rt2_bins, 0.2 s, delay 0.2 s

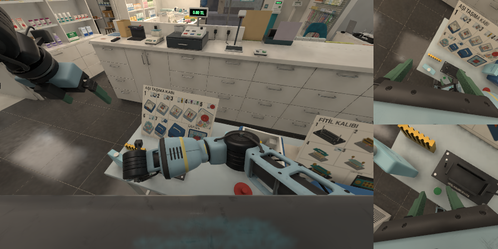R 319 180 87, 32 17 -93, 46 -89 0, 50. L 405 298 397, 42 0 -91, -1 -100 0, 110. Base. Head 0 47. Camera 94 0 620, 68 0 -73, 0 -100 0

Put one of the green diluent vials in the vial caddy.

0 129 128 116 128 128 128 140 128 128 128 128 128 128 0 128 128 128 128 128
